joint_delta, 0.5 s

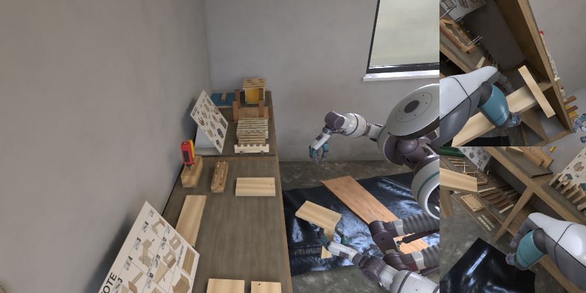R joints 12 60 45 143 77 -88 15, 467 -400 738, -13 0 -99, 95 30 -12, 7, tips 22 38 153, 24 78 155, 8 54 93. L joints 18 42 -28 129 30 4 81, 487 22 592, 17 -99 2, -99 -17 0, 48, tips 22 -23 153, 30 -92 154, 6 -92 154. Torso joints 175. Base. Camera 813 1095 1704, 14 -86 -49, -99 -11 -9

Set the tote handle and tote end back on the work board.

R497515471485495507506501t500500500i500500500m500500500 L496500494490527496484485t504459487i500528493m501515495 T550 B500500500
